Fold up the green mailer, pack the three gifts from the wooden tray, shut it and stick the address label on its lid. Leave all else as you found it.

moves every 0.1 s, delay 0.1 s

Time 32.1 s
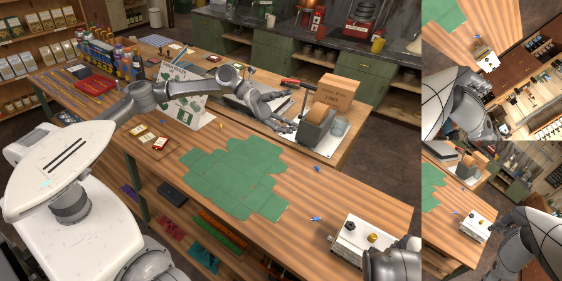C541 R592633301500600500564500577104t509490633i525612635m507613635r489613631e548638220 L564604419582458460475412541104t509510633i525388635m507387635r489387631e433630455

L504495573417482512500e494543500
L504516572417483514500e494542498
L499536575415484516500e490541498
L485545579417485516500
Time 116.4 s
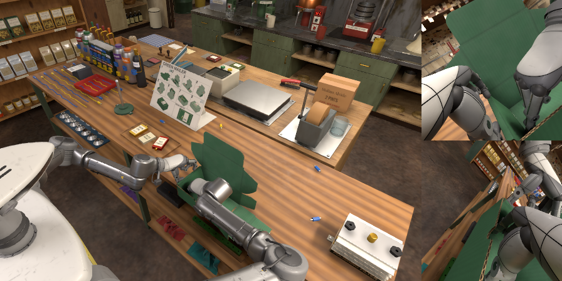C541 R489727417506597525425488565069t509490633i516602637m506547580r489543572e546663314 L478713438541590515427542446031t514482622i516417624m507453580r489456572e352675434

R488503509501501501500i501524492 Le506501501
R488502510500500501500i501530490 L503500494t501496500
R491501507i501532489
R495500503501500500500t501505502i501528489 L503500495499499499500
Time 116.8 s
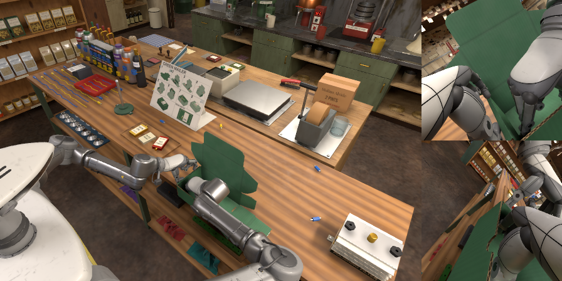C541 R485728421503596527426484566073t508486632i517603637m506547580r489543572e544666316 L478713438541590515427542446032t514483622i516417624m507453580r489456572e352674434

Rt501505502i501530488 Lt501495500
Rt501505502i500531487
Rt501505502i500532486
Ri500533485 Lt501494500
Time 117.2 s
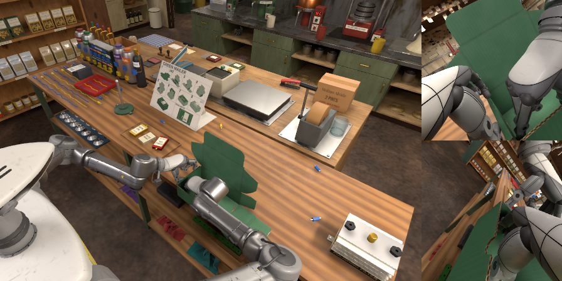C541 R486728421504596527426485566072t508488632i517604636m506547580r489543572e544666316 L478713438541590515427542446032t514483622i516417624m507453580r489456572e352674434

R495500502t501505502i500533484
R497498499500500500500i500534483 L502501495502500501500t501493499
R500496497499499499500t501505502i500533484 L500501496505501502500
R501495496498499499500i500531484 L498502498507501503500
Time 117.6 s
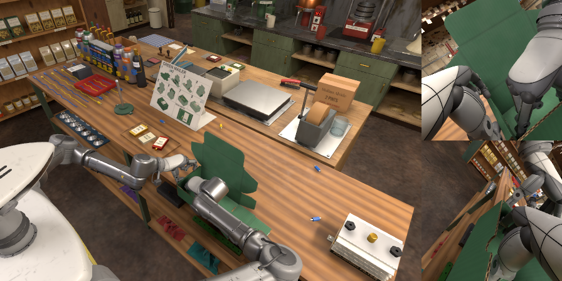C541 R487728420506597525426488566070t509493634i516612634m506547580r489543572e544665316 L478713438539590517425542449030t515481621i516417624m507453580r489456572e352673435

R502494495499499499500 L498503498507501503500t501495500
R500495496t500498500i501520488 L500507498504501502500
R499496498500500500500t499496499i500515491 L501512497501500501500i500501500
Ri500511493 L501514497t500498501
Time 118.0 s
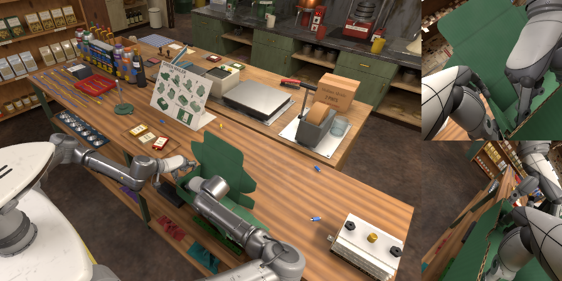C541 R488727418508597523425490566076t509493634i517624630m506547580r489543572e545663316 L477715438536590523423543453028t515478621i516417624m507453580r489456572e353673435

Ri500509494 L501515497t500499501
Ri500507496 L501515497i500503500
Rt500499500i500506497 Lt500500501
Ri500504497 Lt500501501i501506501
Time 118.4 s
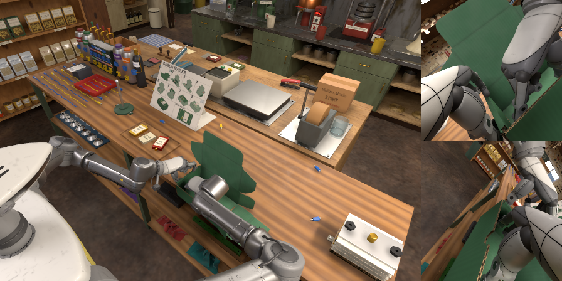C541 R487726418508597523426490566078t509490633i516622630m506547580r489543572e545663316 L476716438538590524423545454029t515478621i516413622m507453580r489456572e352675434

Ri500503498
Ri500501499 Lt500501501i501507502
Ri500499501 Lt500501501i501508502
Ri500495502 Lt500502501
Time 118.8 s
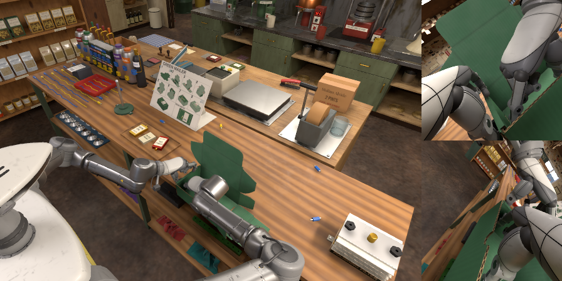C541 R487726419508597523426490566078t509490633i516621630m506547580r489543572e545663316 L477716438538589524423545454029t515479622i516414622m507453580r489456572e352676433

Ri500492503 Li501509502
Ri500492503
Ri500496502 Li501510502
Li501510502
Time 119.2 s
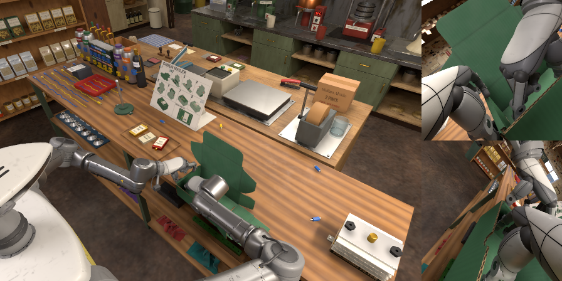C541 R487726419508597523426490566074t509490633i516613633m506547580r489543572e545663316 L477716438538589524424545454030t515480622i516415623m507453580r489456572e352676433

Li501510502
Li501510502
Li501511501
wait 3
Li501512501
Li501512500
hold
Lt500500499
hold
Li501512499
hold
Lt500500501i502512501
R507498497499500499500 L497504500495501502500t499504506i501509506e499491504
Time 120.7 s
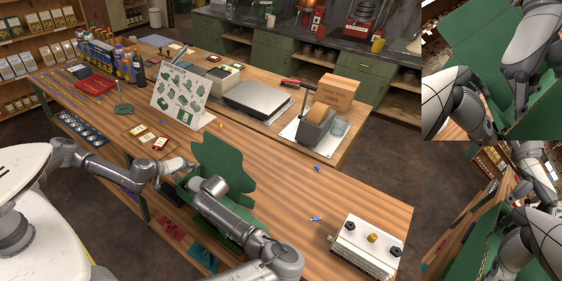C541 R487726419508597523426490566074t509490633i516612634m506547580r489543572e545663316 L477716438539589524424546454030t515481622i516416623m507453580r489456572e352676433

R517496495498500497500 L493493503492503501500t497510510i501505510e491479508
R527493493496501496500 L487484509490506502500t496515511i501501512
R533492491495501495500 L481477515491510504500t497512506i501496508
R532496491496501496500 L477476517494513507500t499507501i501486503
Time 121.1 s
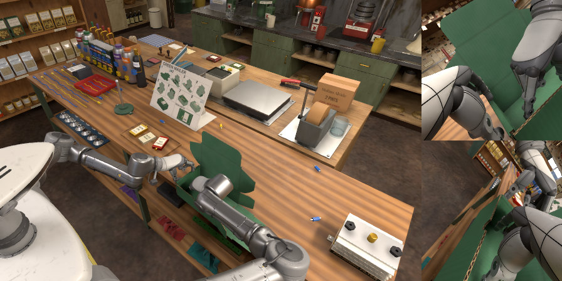C541 R494725417511597520426495567074t509490633i516612634m506547580r489543572e547658315 L475713439539591515422542454040t512491632i517418634m507453580r489456572e348669436

R529505492498500497500 L476481518497515509500t499507500i499481499
R520512495499500498500 L476485518498516510500t499509500i499480498
R510515498 L477486519498517510500t499509499i499484497
R502515499 L479488518499515509500t499507499i500490498
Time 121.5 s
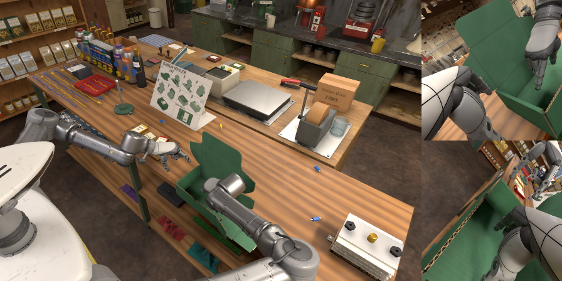C541 R506726414516597517426501567074t509490633i516612634m506547580r489543572e550653312 L464705446530595502409530470062t510503634i517397637m507453580r489456572e341643440

R500513499 L482489516499513508500t499505499
R500511498 L484491512499512508500
R500511498 L490493510498510507500
L495496511499507505500
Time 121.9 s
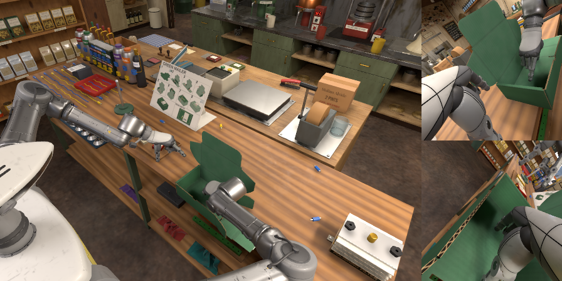C541 R507730415515597518426499567075t509489633i515613633m506547580r489543572e549655312 L455701453518598495402518491074t509510633i517388634m507453580r489456572e348610442

Ri503498501 L499498510499506504500
L498496512500505504500
L500491514500505503500e531473495
Ri503498501e498500506 L501494515499507505500e519497501
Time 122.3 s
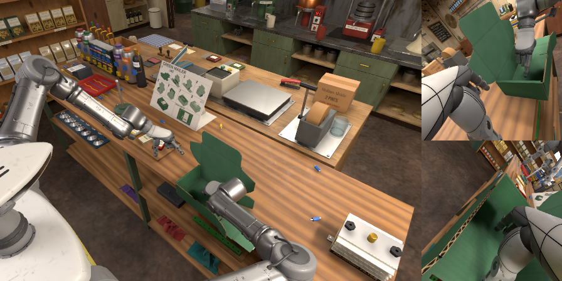C541 R507730415515597519426499567075t509489633i515613634m506547580r489543572e549656312 L454698458514599493401514499074t509510633i517388634m507453580r489456572e363593440

Rt500502500i503498501 L507499526496511507500e534508505
Rt500502501i504497501 L518500537493514509500e555517507
L530499540492515509500e567530507
Ri504496502 L536498528493513508500e564536504
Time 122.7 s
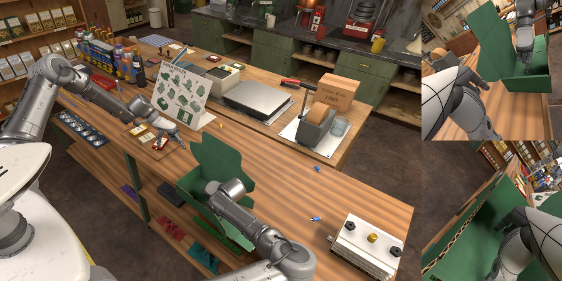C541 R506730415515597519426499567076t509488632i515613634m506547580r489543572e549655312 L457697468505599486401506512074t509510633i517388634m507453580r489456572e375596442

Ri504494502 L538497500496508504500e546520498
Rt500504501i504492503 L528498476500503501500
Ri504491502 L501498466504499499500
Ri504490503 L479499463507497498500
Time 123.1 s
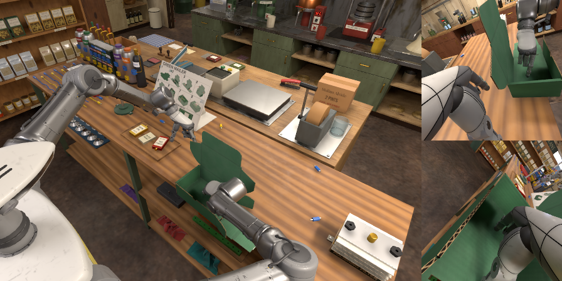C541 R507730415515597519426498567075t509488632i516613634m506547580r489543572e549655312 L471696469495598481403500525074t509510633i517388634m507453580r489456572e391600442

Rt501505501i504488503 L477498461511495497500
Ri504487504 L487499459515494496500
Ri504486504 L501499458517495496500
Rt501506502 L512498460518498496500
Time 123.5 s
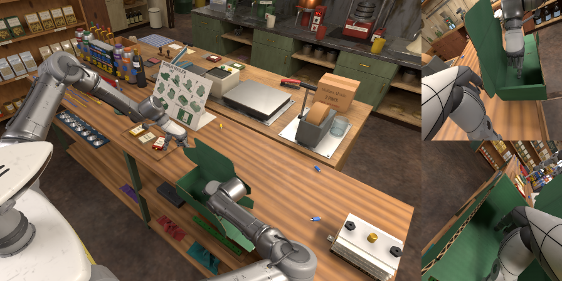C541 R506730415515597519426498567075t508488632i516612634m506547580r489543572e549655312 L464696455499600495402500518074t509510633i515389634m507453580r489456572e377592441

Rt501507502 L522499467518503496500
L528500476518506496500
L531501487518506496500i503496499
Rt501506501 L530501495517505496500i502495498
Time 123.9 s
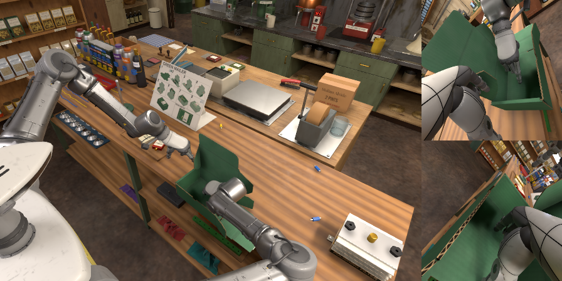C541 R506730415515597519426498567075t509488632i516611634m506547580r489543572e549655312 L472696443504598522402500519073t509510633i516391635m507453580r489456572e378591440

Ri505486503 L525501499514504497500
L518501501511503497500i500494498
L510501501i500496499
L503500501i499499500
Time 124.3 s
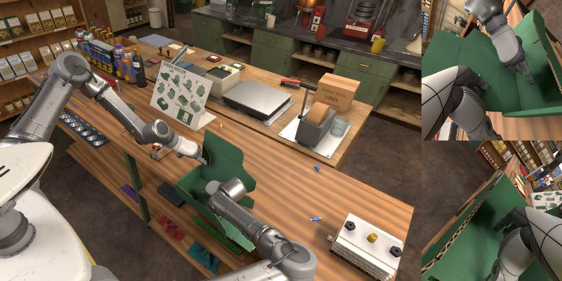C541 R507730415515597519426498567075t509489632i516612634m506547580r489543572e549655312 L483696443511590542403500525074t509510633i518388634m507453580r489456572e388594440

Li499502500
Ri504486504 Li499503501
Li499504501
Li499505501
